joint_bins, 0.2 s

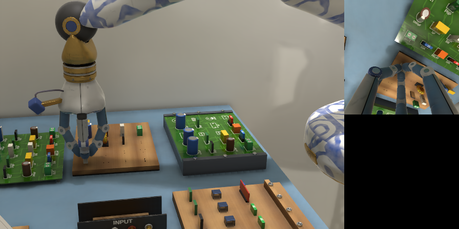R joints -14 62 -27 56 26 67 77, 679 17 43, 1 0 -100, 4 -100 0, 3, tips 0 -8 144, 10 4 145, -9 4 145. Torso joints 479. Base. Camera 604 848 455, -11 -92 -38, -99 11 1

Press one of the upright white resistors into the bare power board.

127 117 127 134 126 133 127 11 128 128 128 128 128 128 128 128 128 128 128 128 128
